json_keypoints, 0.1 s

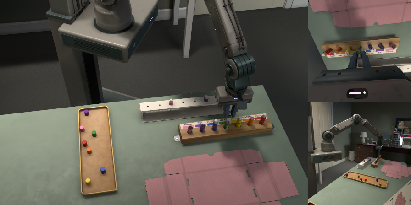R 610 -252 111, 1 0 -100, -87 -50 -1, 15. Base. Camera 659 -1085 1091, -24 61 -76, 93 37 0
{"arm": {"points": [608.2, -252.2, 230.7, 624.7, -242.9, 110.9, 594.5, -260.4, 110.5]}, "base": [0.0, 0.0, 0.000]}

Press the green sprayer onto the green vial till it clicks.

{"arm": {"points": [608.5, -252.5, 210.2, 618.7, -247.0, 90.3, 601.4, -257.1, 90.1]}}
